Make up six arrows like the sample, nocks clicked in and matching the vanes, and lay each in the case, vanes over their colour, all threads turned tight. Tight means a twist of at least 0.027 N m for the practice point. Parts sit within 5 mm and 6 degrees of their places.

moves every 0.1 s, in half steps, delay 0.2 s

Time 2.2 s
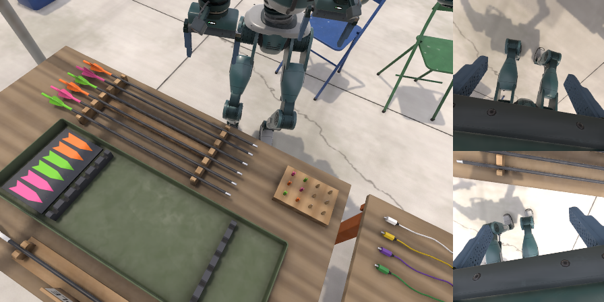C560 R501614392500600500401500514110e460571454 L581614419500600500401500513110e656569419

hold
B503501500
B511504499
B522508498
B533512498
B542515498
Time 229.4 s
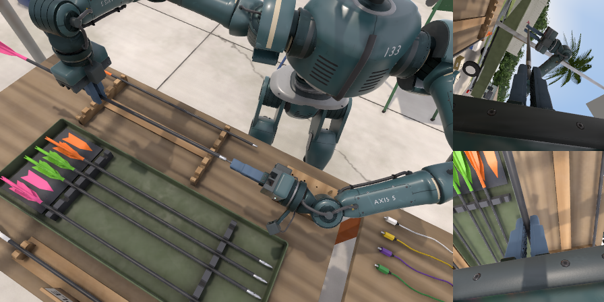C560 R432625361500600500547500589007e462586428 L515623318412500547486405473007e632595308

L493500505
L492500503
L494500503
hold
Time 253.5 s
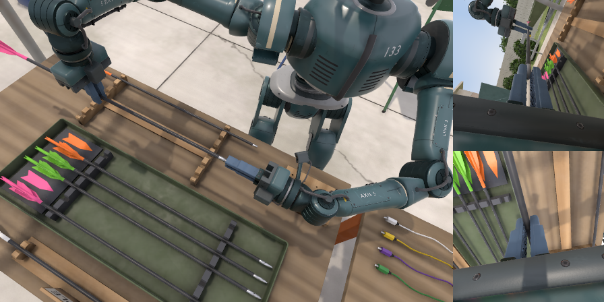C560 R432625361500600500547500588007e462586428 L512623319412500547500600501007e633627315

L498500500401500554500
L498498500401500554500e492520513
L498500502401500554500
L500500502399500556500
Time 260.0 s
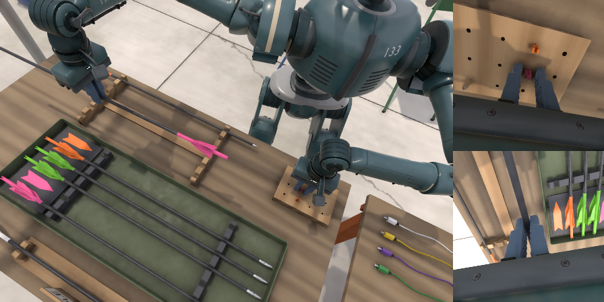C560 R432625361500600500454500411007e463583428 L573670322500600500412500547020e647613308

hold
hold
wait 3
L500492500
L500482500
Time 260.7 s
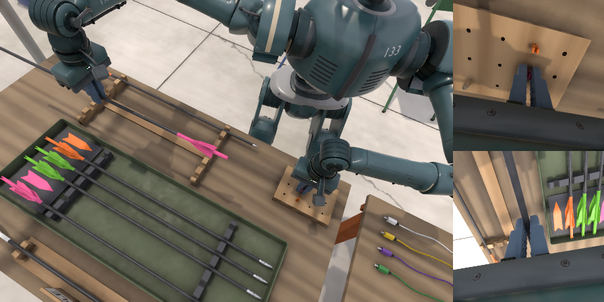C560 R432625361500600500454500411007e463583428 L573670322500600500411500547007e647613308

L500470500
L498460500502496502500
L488454498508486511500
L473454496515476520500
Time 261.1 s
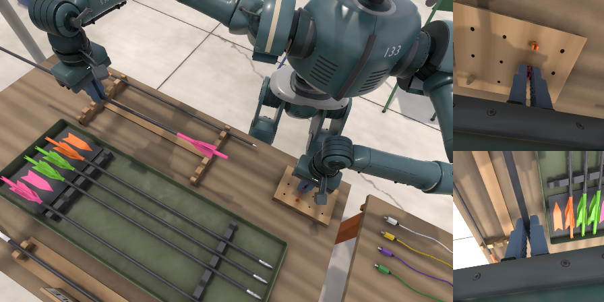C560 R432625361500600500454500411007e463583428 L572667322500600500412500547007e646611308

R500498500 L459456494525464531500
L446458492532452540500
L442458491541448540500
L442456491546450537500
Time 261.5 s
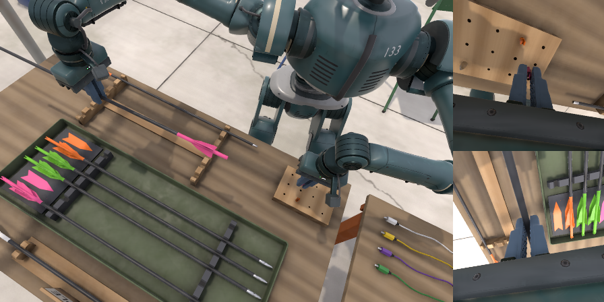C560 R432625361500600500454500411007e463583428 L567656321485598510406482529007e650611308

L442456491550452535500
L442454489554454534500
L444452488557458532500
L444450488561462529500
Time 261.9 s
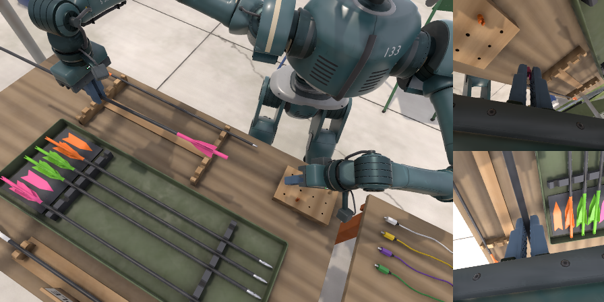C560 R432625361500600500454500411007e463583428 L554647319450582528413454480007e654619310

L446450488565468527500
L446450490569474526500
L448450488569478526500
L450450487568482524500
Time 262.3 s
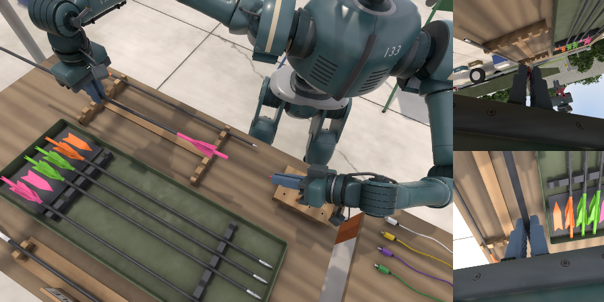C560 R432625361500600500454500411007e463583428 L541636316424551541436458435007e652629314

L450454491564488521500
L451462497553494516500
L451476508534498511500
L452490517513498506500
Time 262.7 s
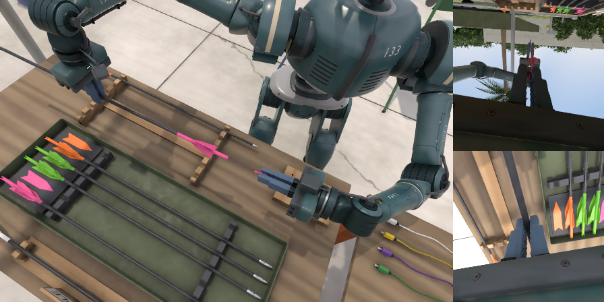C560 R432625361500600500454500411007e463583428 L530625313412512547452488413007e643639320

L464496518504498501500
L477500512
L491502505
L496500503
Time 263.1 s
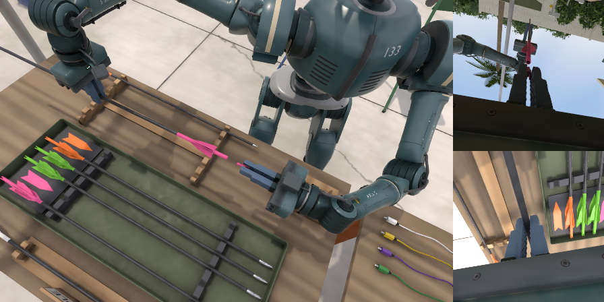C560 R432625361500600500454500411007e463583428 L520621316411500546454500411007e634641322

hold
hold
hold
L498500502509500495500
L494498503517500491500
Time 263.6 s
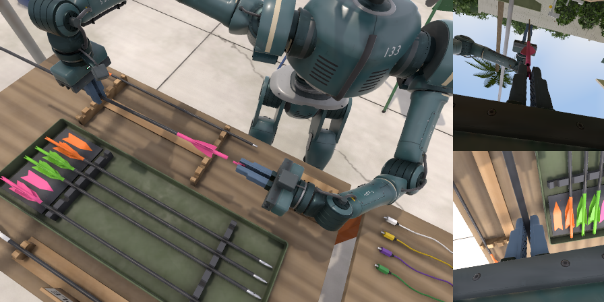C560 R432625361500600500454500411007e463583428 L518621316411500546454500411007e632641323

L492498503521500489500
L493498505521500489500
L493498505521500489500
L493498505519500491500
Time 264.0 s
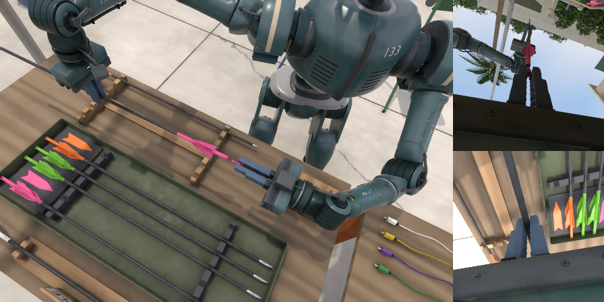C560 R432625361500600500454500411007e463583428 L517621317411500546454513412007e632640322

L492500503511500494500
L492500503
L491500505
L491500505
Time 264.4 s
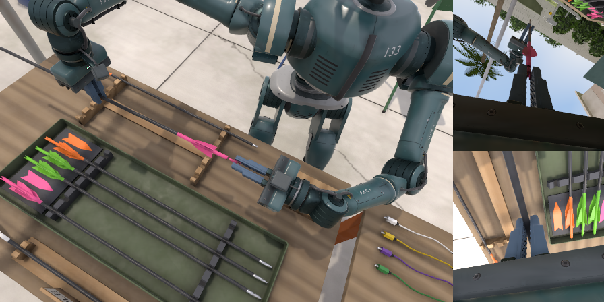C560 R432625361500600500454500411007e463583428 L516621318411500546455527415007e631639322

L493500505
L492500503
L492500503
L494500503
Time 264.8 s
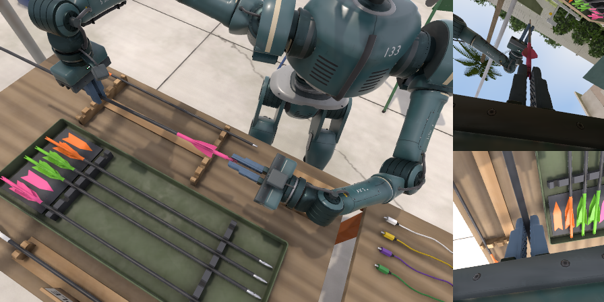C560 R432625361500600500454500411007e463583428 L514621319411500546455527415007e630639322

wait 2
L496500503
L494500503
L493500505
R502500500500500500500 L489500508
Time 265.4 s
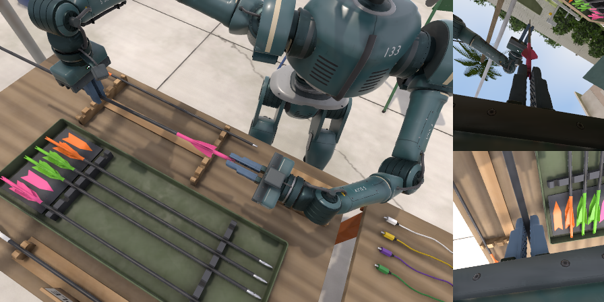C560 R431625361500600500454500411007e463583428 L513621319411500546456527415007e629639322

R504500497 L487500510
L485498510
R507502495 L486498512
hold
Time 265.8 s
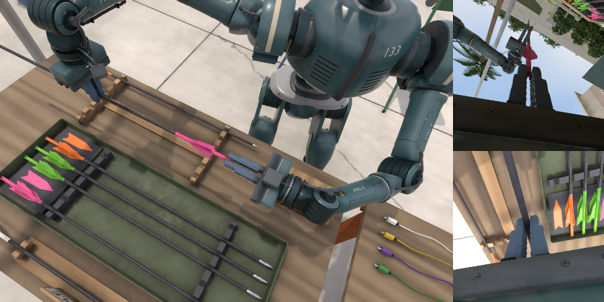C560 R431625362499600500453500412007e463583429 L512621319411500546456527414007e628639322

L488498512
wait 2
L492496511
L493496509
L497498507
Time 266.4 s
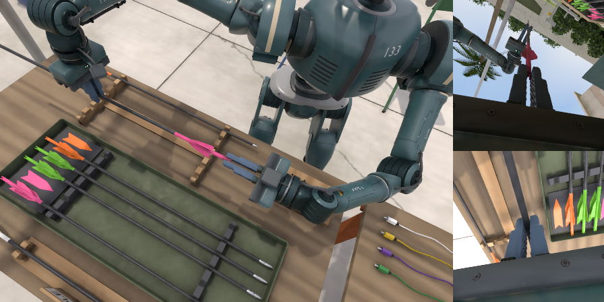C560 R430625362499600500453500412007e463583429 L511621320411500546456527414007e628638322

L503498504
L504498501
L506500499
L506500499
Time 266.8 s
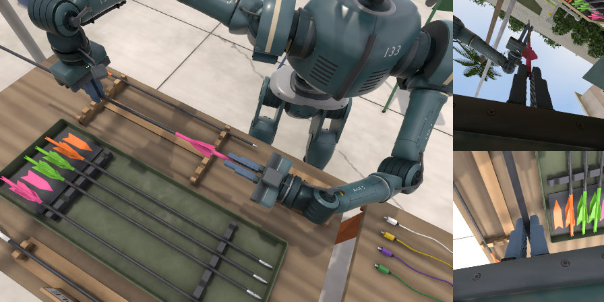C560 R431625362499600500453500412007e463583429 L512621320411500546456527415007e628638322

L506500497
hold
hold
L504500497500500500513
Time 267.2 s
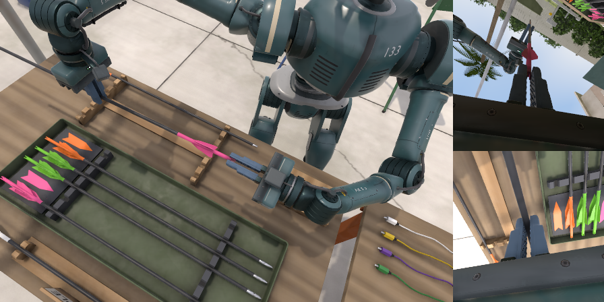C560 R432625361500600500454500411007e463583428 L513621320411500546455527415007e629639322

hold
hold
hold
hold
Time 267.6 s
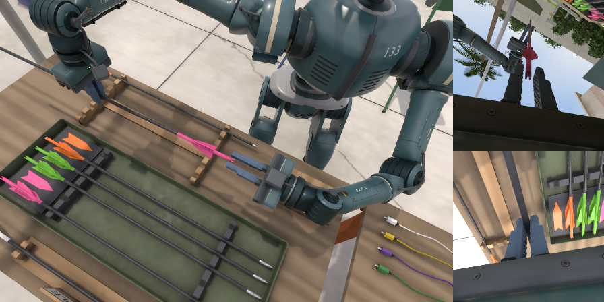C560 R432625361500600500454500411007e463583428 L514621319411500546455527415020e629639322

L509500495
L524500486502500500500
R501500494500490500500 L543504479503500495500
R502502488500476500500 L557508477508500487500
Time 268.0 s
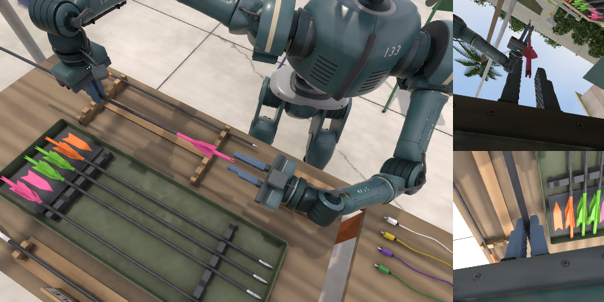C560 R432625361500600500454500411007e463583428 L515621318411500546455527415020e630639322

R505504479500456500500 L564516482521498468500
R508506471500440500500 L564528494533494450500
R509508464500432500500 L563536503541488437500
R508510460500428502500 L564542506546482428500
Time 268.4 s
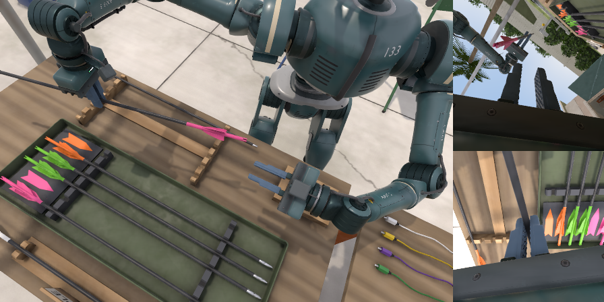C560 R433626358500600500478500403007e462584426 L528624314412510546463545418020e641637319

R509510454498428502500 L564544508547476426500
R513510450498428500500 L566544508547470426500
R512512448500426500500 L568544506545462426500
R512512446500426500500 L568542506542456429500
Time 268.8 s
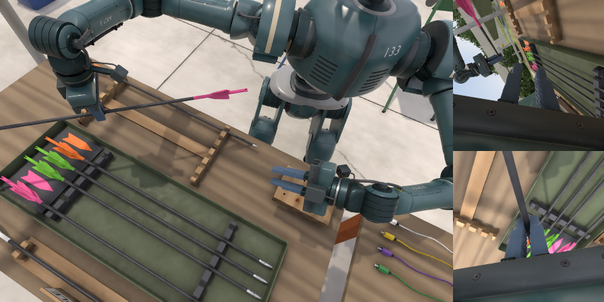C560 R435628348500600500532500405007e459591418 L542633316419541541509578439020e658623312

R513512441500426500500e495536440 L568540506538450431500
R513512439498426500500e501532437 L568540506534446432500
R513512437498426500500e503526437 L570540506531440435500
R513514437500428502500e507522438 L570540506525436438500
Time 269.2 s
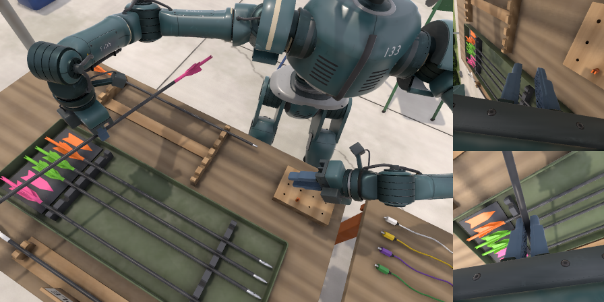C560 R438631336500600500579500438007e458600405 L557642317436569532566572477020e667606310

R514512435498428502500e510522436 L570540506519432440500
R516514435498426500500e511510438 L572538505514428443500
R514516433500428500500e514498443 L570536506508426448500
R514514431498428500500e517500437 L570534506503424451500
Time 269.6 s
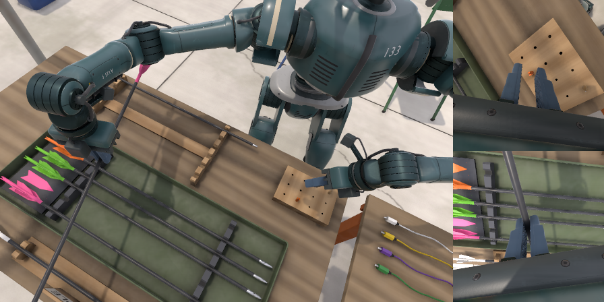C560 R441634321500600500600500490007e459605390 L573651319460590519590534529020e669592310

R515514429498428500500 L569534504497424454500
R517516429498426502500 L563532503494428458500
R517514427498426502500 L547522503494444471500
R515516427498428500500 L531514503495464483500
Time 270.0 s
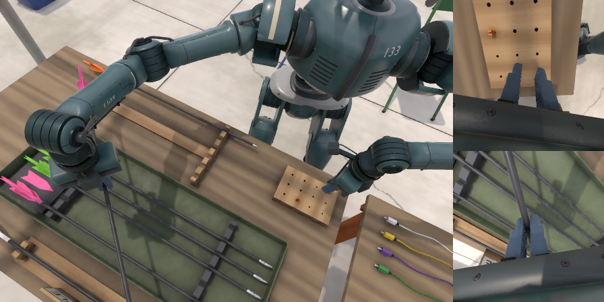C560 R444637306500600500589500545007e463606376 L589659320488599505566504575020e667581311

R515528437500438500500 L516506500497482490500
R513544450500450500500
R505566469498470500500
R502584488498488500500
